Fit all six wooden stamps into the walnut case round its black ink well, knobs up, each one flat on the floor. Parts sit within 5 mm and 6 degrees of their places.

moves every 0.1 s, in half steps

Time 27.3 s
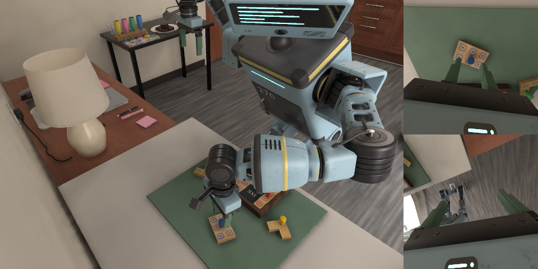C539 R484597507499600500446500584110e504551581 L508662355501600500452500588041e584598351

hold
hold
L500512500
L500524500
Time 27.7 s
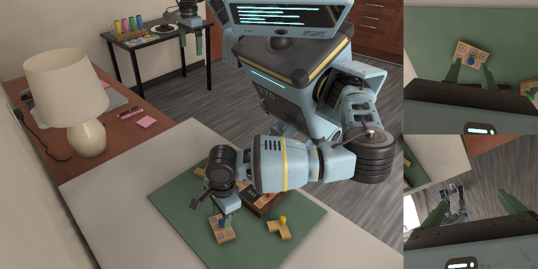C539 R484597507499600500446500584110e504551581 L508664356501600500452501588041e584598350

L500532500
L500534500
L500526500
L500514500500500500460
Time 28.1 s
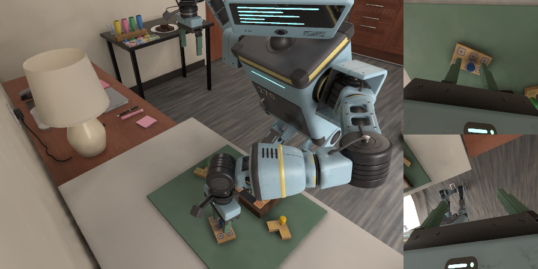C539 R484597507499600500446500584110e504551581 L508670356501600500452501588041e583601350

L500506500
L500504500
hold
hold
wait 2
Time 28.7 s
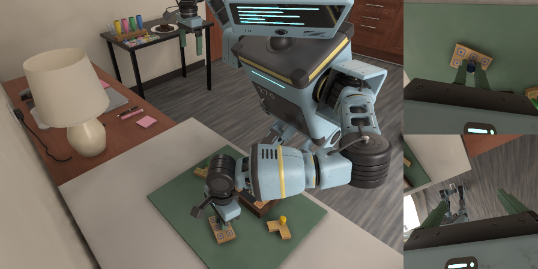C539 R484597507499600500446500584110e504551581 L508671356501600500452501588017e583601350

L500484500e504486501
L502466501e504476501
L507446508500492500500
L513438517500480500500
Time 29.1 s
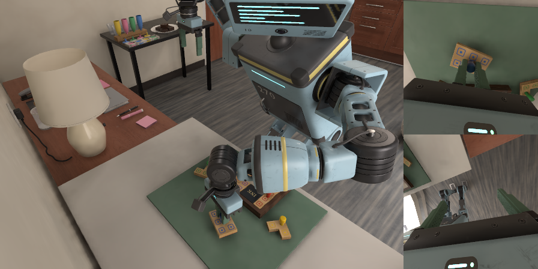C539 R484597507499600500446500584110e504550581 L509662357501600499448501585017e584597350

L521438529500462500500
L533456542502446499500
L541476553502434499500
L547492561500424500500e532484495
